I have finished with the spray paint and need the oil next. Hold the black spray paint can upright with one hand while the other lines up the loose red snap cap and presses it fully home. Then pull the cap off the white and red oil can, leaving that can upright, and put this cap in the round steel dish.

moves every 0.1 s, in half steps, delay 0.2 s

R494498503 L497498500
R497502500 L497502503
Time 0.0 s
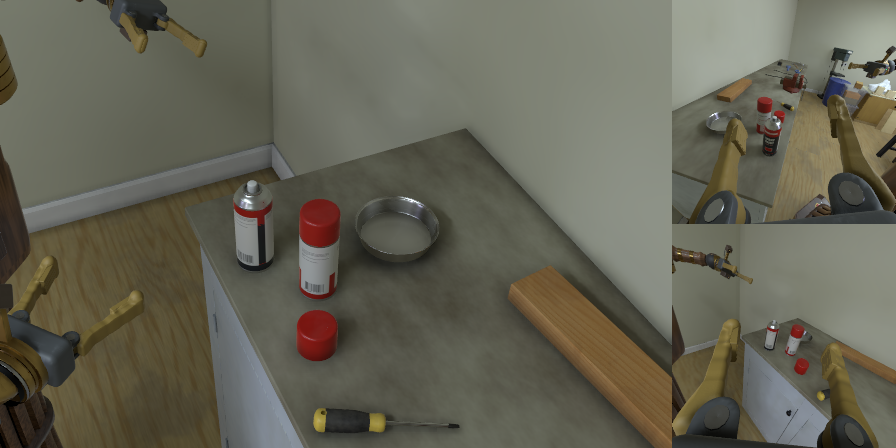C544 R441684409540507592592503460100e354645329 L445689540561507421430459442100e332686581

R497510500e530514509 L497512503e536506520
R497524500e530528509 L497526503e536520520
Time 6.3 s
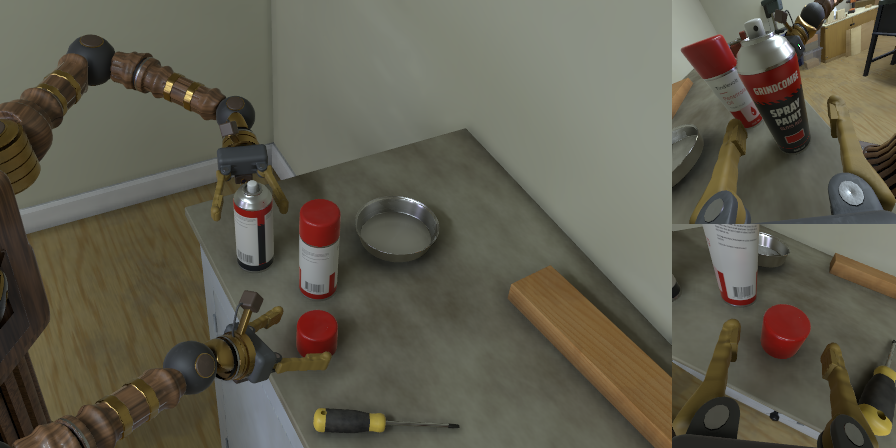C544 R500762452568543559565501424100e407719370 L476750507518522404402500481100e393726589

R500514520 L501504473
hold
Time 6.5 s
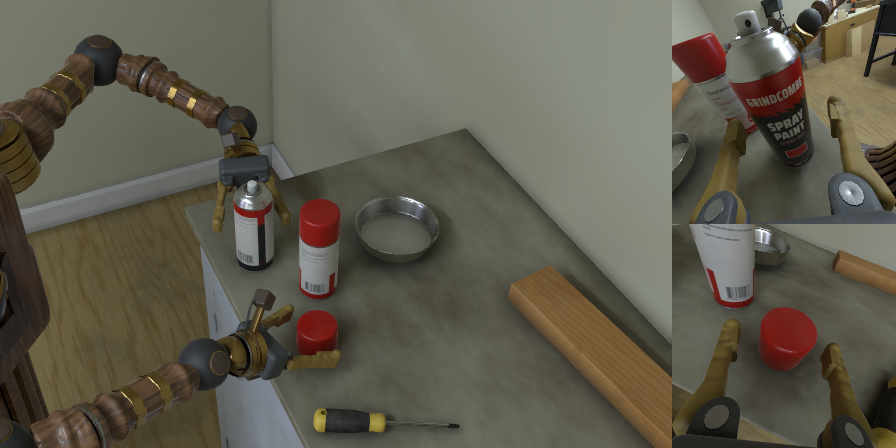C544 R504765456568543559565501424100e409719376 L477751502518522404402500481100e396726588

hold
hold
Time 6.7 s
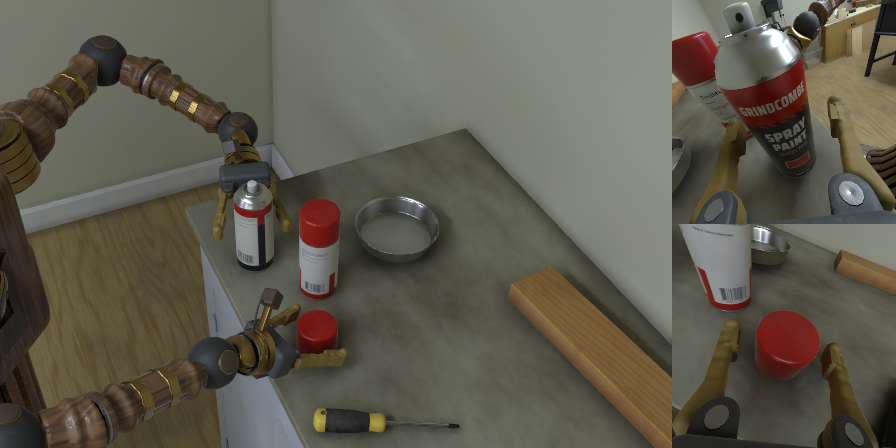C544 R506766458568543559565501424100e410718380 L477752499518522404402500481100e398726587

R476508505500500500460 L496498502500500500460
R475508506500500500460 L496498502500500500460
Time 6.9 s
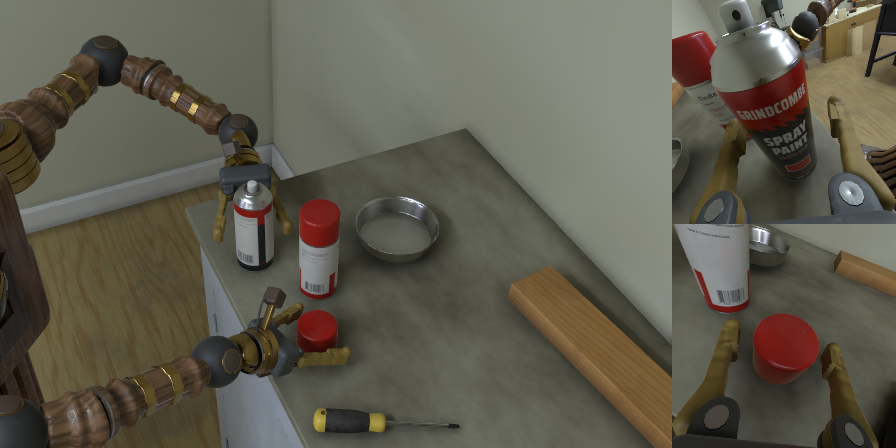C544 R507765458568542559565501424100e410717381 L478752498518522404402500481100e398726587

R475508506500500500460 L496498502500500500460
R475506506500500500471 L496498502500500500473
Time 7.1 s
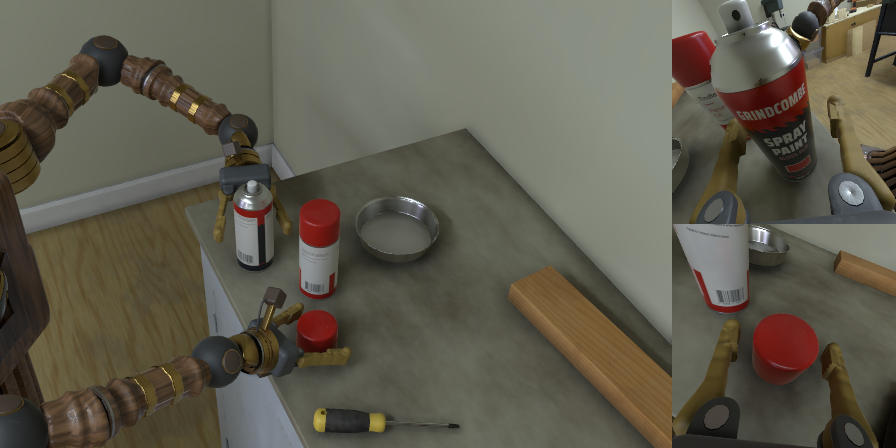C544 R507765458568542559565500424099e410717381 L478752498518522404402500481096e398726587

hold
hold
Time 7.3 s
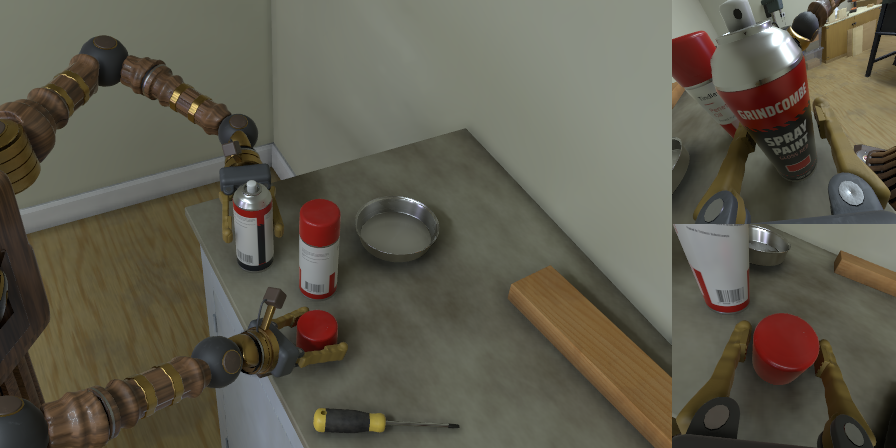C544 R507766458569542559565500424067e410717381 L478752498518522404402500481065e398726587

R476506505501500501494
hold
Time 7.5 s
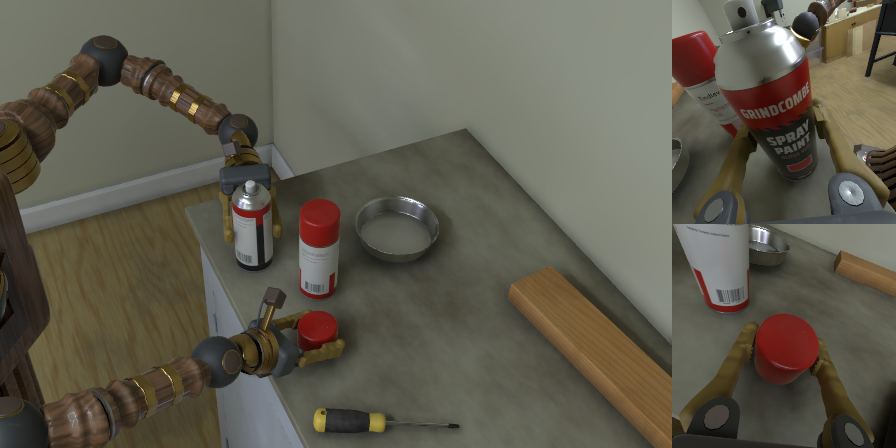C544 R507766458569542559565500424061e410718381 L478752498518522404402500481065e398726587

hold
hold
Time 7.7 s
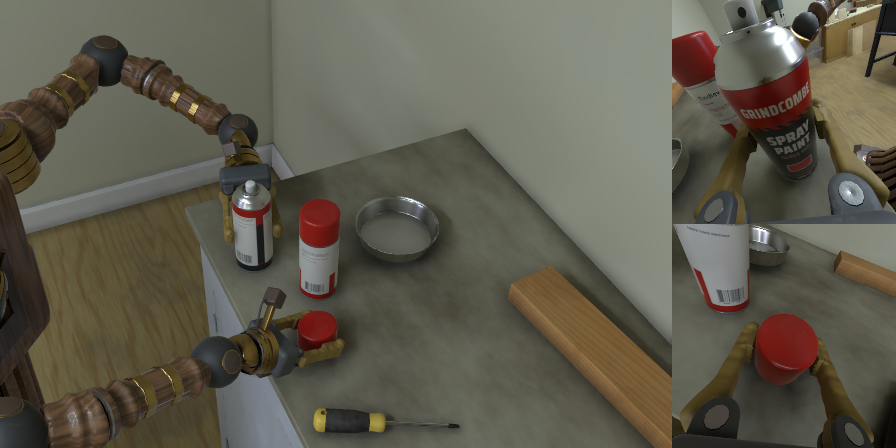C544 R507766458568542559565501424060e410717381 L478752498518522404402500481064e398726587

R476506505500500500507
hold
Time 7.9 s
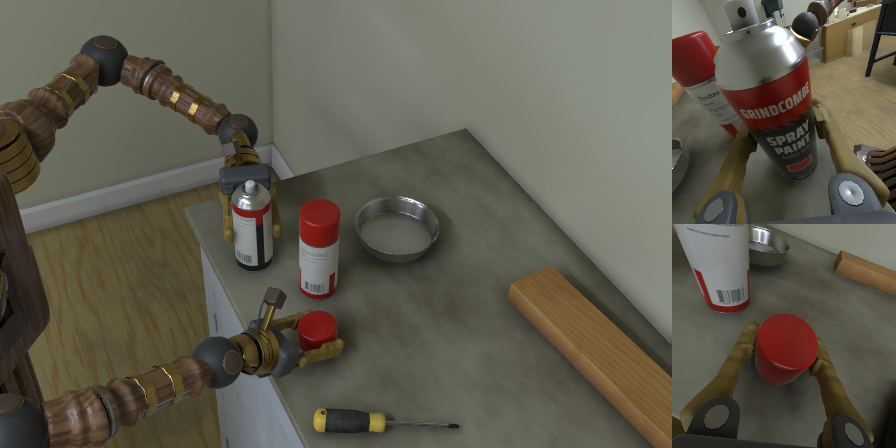C544 R507766458568542560565501424059e410717382 L478752498518522404402500481064e398726587

hold
R475506506
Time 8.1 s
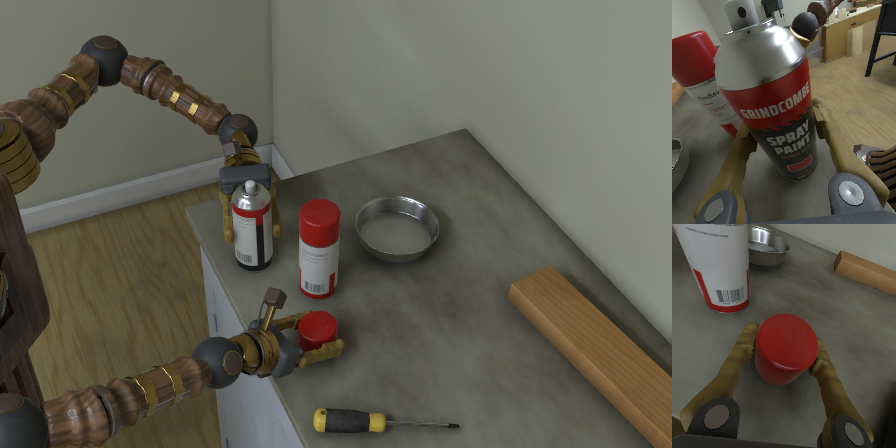C544 R507766458568542560565501424059e410717382 L478752498518522404402500481064e398726587

hold
hold
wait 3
